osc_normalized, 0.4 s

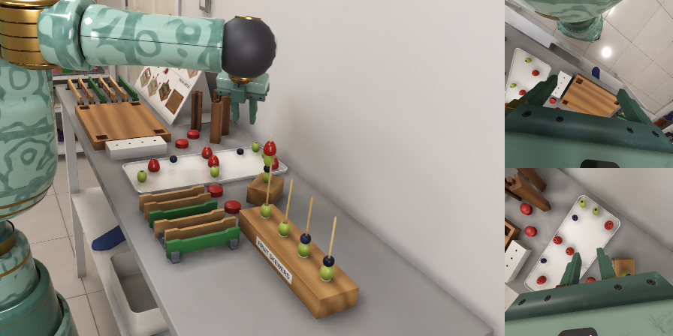R 531 -247 160, 33 17 -93, 47 -88 1, 30. L 255 138 282, 0 0 -100, 0 100 0, 110. Base. Camera -282 -969 548, 69 58 -43, 67 -74 8

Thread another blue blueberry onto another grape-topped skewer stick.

[0.380, 0.371, -0.283, 0.005, 0.003, 0.246, 0.46, 0.000, 0.000, 0.000, 0.000, 0.000, 0.000, -1.00, 0.000, 0.000, 0.000]
